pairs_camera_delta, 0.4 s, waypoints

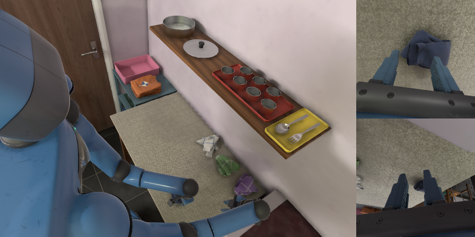R 231 431 995, -41 33 85, -43 76 -50, 29. L 18 417 1078, -15 51 84, -39 -82 43, 58. Base. Camera 1147, 7 -66 -75

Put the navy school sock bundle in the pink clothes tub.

R: position x=+0 y=+0 z=+0 | L: position x=-2 y=+29 z=+31 rotation rx=-0.2 ry=+0.2 rz=-0.1 | base forward=+0 left=+0 turn_left=+0.0
